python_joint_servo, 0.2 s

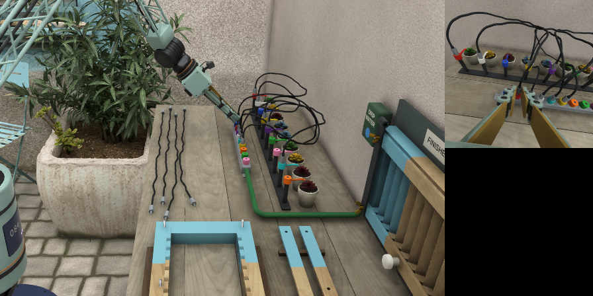R joints -36 37 112 -108 26 136, 845 410 94, 71 0 -70, 1 -100 1, 14. Torso joints 38. Base. Camera 659 -1165 756, 9 89 -45, 100 -7 5
arm.servo_j([-0.621, 0.638, 1.960, -1.884, 0.451, 2.372])
arm.gripper.move(0.014)
torso.move(0.038)
base.move(0.000, 0.000, 0.000)

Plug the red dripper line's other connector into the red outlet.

arm.servo_j([-0.620, 0.645, 1.957, -1.891, 0.452, 2.380])
arm.gripper.move(0.008)
